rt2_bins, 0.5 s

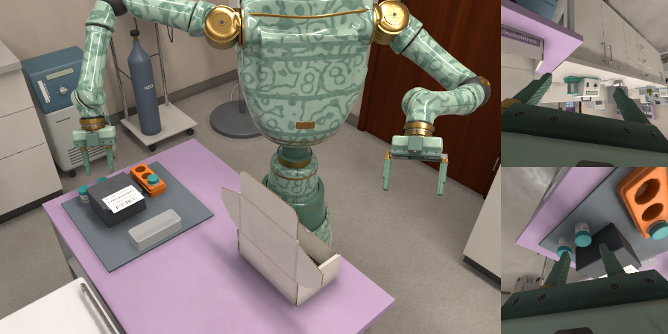R 260 -613 91, 40 3 -91, -10 100 -1, 52. L 534 184 205, 75 -24 -62, 45 87 21, 110. Base. Camera 1311 -248 911, -78 5 -62, 7 100 -1

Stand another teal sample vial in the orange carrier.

0 129 128 102 128 128 128 133 128 128 128 128 128 128 0 128 128 128
